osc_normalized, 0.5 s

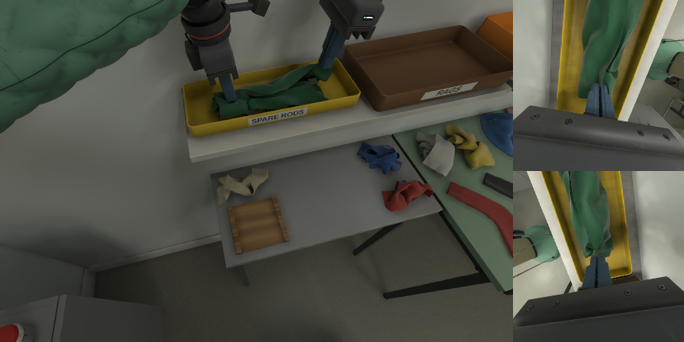R 806 -3 462, 4 15 -99, 100 2 4, 2. L 797 191 430, 4 -12 -99, -100 -2 -4, 2. Base. Camera 417 211 748, 52 -9 -85, -21 -98 -3

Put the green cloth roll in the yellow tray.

[0.000, 0.000, 0.000, 0.000, 0.000, 0.000, 0.95, 0.043, 0.000, 0.091, 0.000, 0.000, 0.000, 0.93, 0.000, 0.000, 0.000]
